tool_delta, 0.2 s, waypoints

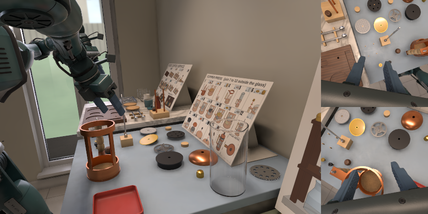R -158 153 612, 30 86 42, 82 -1 -57, 66. L -276 57 921, 41 91 -10, -23 0 -97, 38. Base. Camera 367, -1 24 97, 100 6 0

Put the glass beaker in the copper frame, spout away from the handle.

R512554506505499492540 L500500500 B500500500
